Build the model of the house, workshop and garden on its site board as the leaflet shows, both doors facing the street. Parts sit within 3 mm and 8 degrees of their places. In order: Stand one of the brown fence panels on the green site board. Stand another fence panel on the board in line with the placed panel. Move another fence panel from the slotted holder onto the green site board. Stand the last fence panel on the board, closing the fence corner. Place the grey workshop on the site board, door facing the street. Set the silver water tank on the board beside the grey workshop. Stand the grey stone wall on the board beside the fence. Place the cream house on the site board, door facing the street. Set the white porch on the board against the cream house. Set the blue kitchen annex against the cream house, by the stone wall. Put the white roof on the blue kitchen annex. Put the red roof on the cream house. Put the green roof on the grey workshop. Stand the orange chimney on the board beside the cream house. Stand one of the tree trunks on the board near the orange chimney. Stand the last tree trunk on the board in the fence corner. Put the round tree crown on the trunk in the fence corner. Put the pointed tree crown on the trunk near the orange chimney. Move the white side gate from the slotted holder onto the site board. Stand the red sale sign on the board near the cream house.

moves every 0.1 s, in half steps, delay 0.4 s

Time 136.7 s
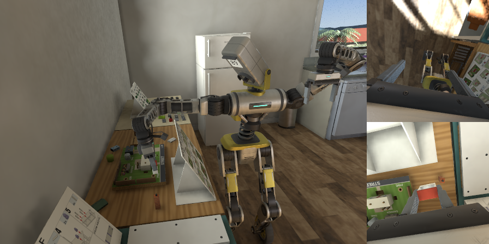C522 R462641461517598502514500401043e466595530 L647582478500600500401500490110e703547519

R500500500
hold
B499500500
B493500500
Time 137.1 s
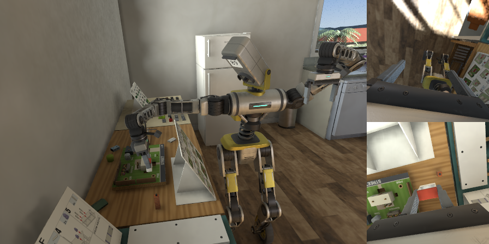C522 R457639459517598501510500400043e466595528 L647582478500600500401500490110e703547519

B482500500
B470500500
B459500500
B449500500
B442500500
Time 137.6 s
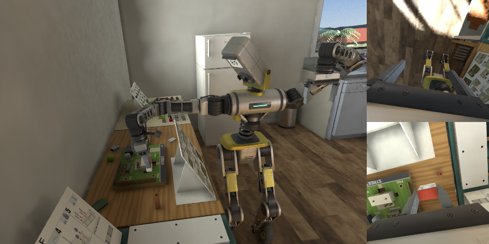C522 R457639461517599502510500400043e466595529 L647582479500600500401500490110e703547520

B438500500
B436500500
B436500500
B439500500
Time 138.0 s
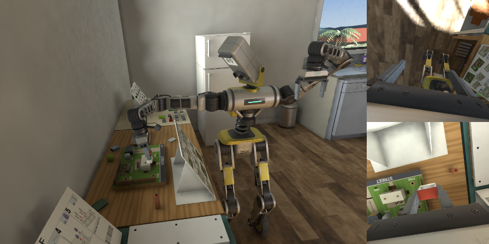C522 R455639480517598501510500400043e464595545 L645582498500600500401500490110e701547537

B445500499
B453500499
B463500500
B474500501
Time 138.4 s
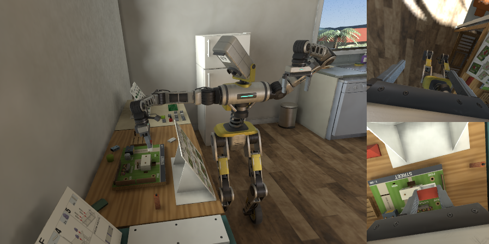C522 R452639508517598501510499400043e461595573 L642582526500600500401500490110e698547564

B487500500
hold
hold
hold
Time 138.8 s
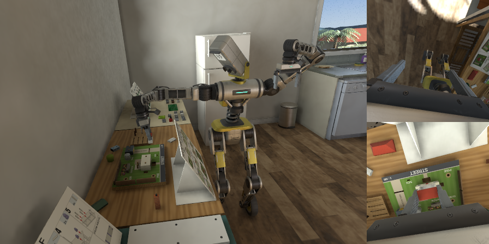C522 R450639528517598501510499400043e459595594 L640582546500600500401500490110e696547585

hold
hold
hold
hold
